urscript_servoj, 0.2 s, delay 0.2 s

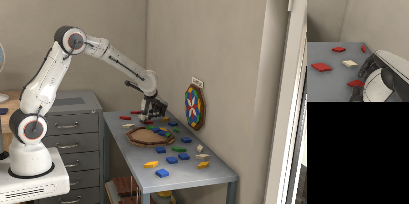R joints -12 23 101 37 40 -68, 647 250 12, -13 17 -98, 79 62 0, 15, tips 24 41 155, 24 93 157, 9 61 106, -14 57 94, -30 55 85. Torso joints 413. Base. Camera -21 -1311 618, 39 87 -28, 92 -40 3
servoj([-0.2011, 0.4095, 1.7585, 0.6488, 0.7041, -1.1873])
rq_move(226)
set_thumb([0.024, 0.041, 0.155])
set_index([0.024, 0.093, 0.157])
set_middle([0.009, 0.061, 0.106])
set_ring([-0.014, 0.057, 0.094])
set_little([-0.030, 0.055, 0.085])
set_torso([0.413])
set_base([0.000, 0.000, 0.0000])

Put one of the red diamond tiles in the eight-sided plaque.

servoj([-0.2008, 0.4131, 1.7638, 0.6669, 0.6913, -1.2017])
rq_move(255)
set_thumb([0.024, 0.052, 0.155])
set_index([0.026, 0.084, 0.156])
set_middle([0.009, 0.062, 0.105])
set_ring([-0.014, 0.057, 0.093])
set_little([-0.030, 0.055, 0.084])
